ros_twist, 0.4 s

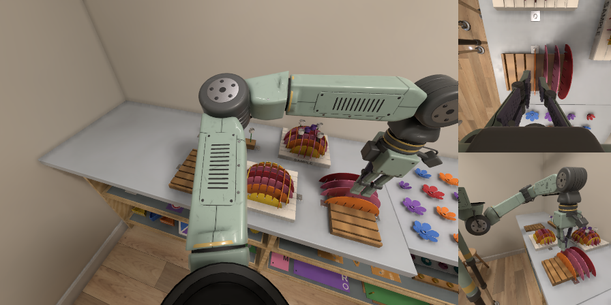R 496 -370 119, 0 1 -100, 93 -35 0, 14. Base. Camera 237 -5 514, 72 -4 -70, -6 -100 0

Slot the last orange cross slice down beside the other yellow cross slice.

twist: {linear: {x: -0.014, y: -0.033, z: -0.055}, angular: {x: 0.00, y: 0.00, z: -0.02}}
gripper: {position: 0.014}
cmd_vel: {linear: {x: 0.000, y: 0.000}, angular: {z: 0.000}}
